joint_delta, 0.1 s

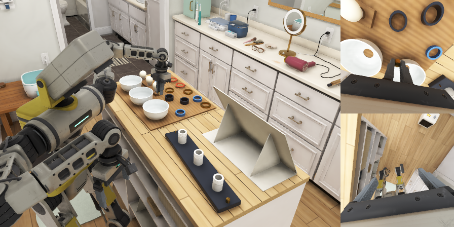R joints 110 46 -86 116 -69 100 -108, 359 -161 211, 0 0 -100, 0 -100 0, 110. L joints 69 131 -80 101 -74 86 -139, 114 597 105, -4 -9 -99, 94 -34 0, 15. Torso joints 431. Base. Camera 772 -632 881, -36 75 -55, 90 44 0

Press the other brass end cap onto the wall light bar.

L484473533574505490604492 B500500500
